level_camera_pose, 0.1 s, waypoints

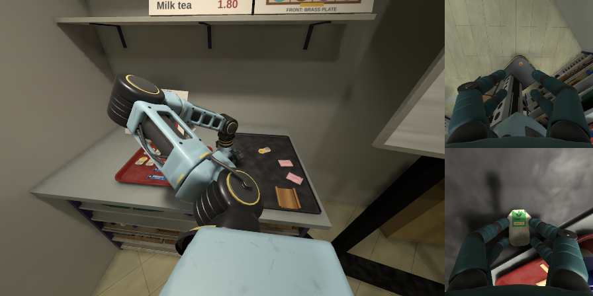R 15 482 493, 0 100 0, -70 0 -72, 29, tips 19 -22 131, 19 23 130, -19 26 131, -19 -24 131. L -247 245 -348, 0 100 -1, -63 0 78, 40, tips 19 28 131, 19 -28 131, -19 -28 131, -19 28 131. Base. Head -83 37. Camera 1315, 0 60 80, 100 0 0
R504621373500600500430500428029t500500500i500500500m500500500r500500500 L438561163500600499437500578040t500500500i500500500m500500500r500500500 B500500500 E500500

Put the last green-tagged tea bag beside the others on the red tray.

R504614373500600500430500428029m500497500r500502499 L438561163500600500437500578040i500500501m500500501r500500501 E501500
